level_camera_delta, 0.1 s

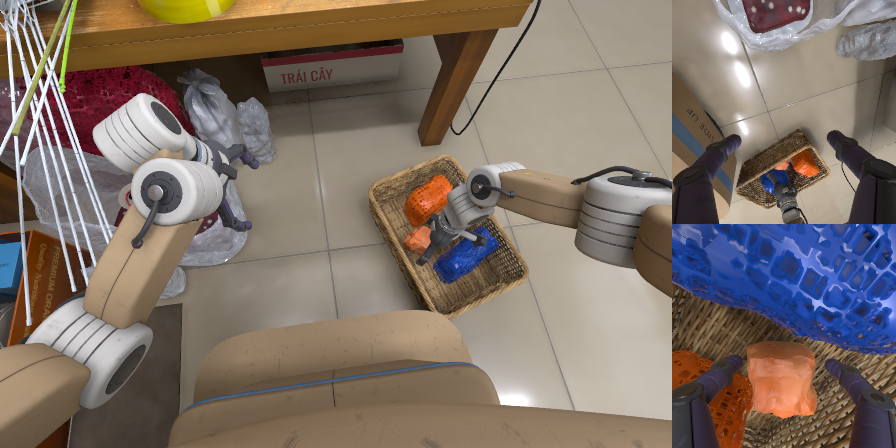R 233 791 251, -7 100 -1, -48 -4 -87, 90, tips 0 -54 146, 0 53 147. L -153 523 257, 24 96 18, 8 -20 98, 94, tips 0 55 146, 0 -55 147. Camera 845, 0 93 36, 100 0 0

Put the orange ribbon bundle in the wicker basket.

R501472500500500500501t500499500i500501500 Lt500500500i500500500
